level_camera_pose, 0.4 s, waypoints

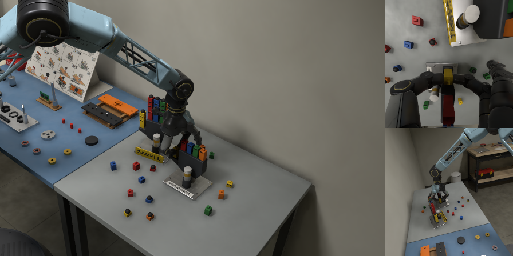R 10 925 1145, 4 100 3, 60 -5 80, 11, tips 0 -20 157, 30 95 177, 0 15 159, -30 96 176. Base. Camera 1022, 4 58 81, 100 -7 0
R503731536504600503560495580011t500500500i500500500m500500500r500500500 B500500500

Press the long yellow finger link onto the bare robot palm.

R503731536504600504560495580000t500504498m500493498
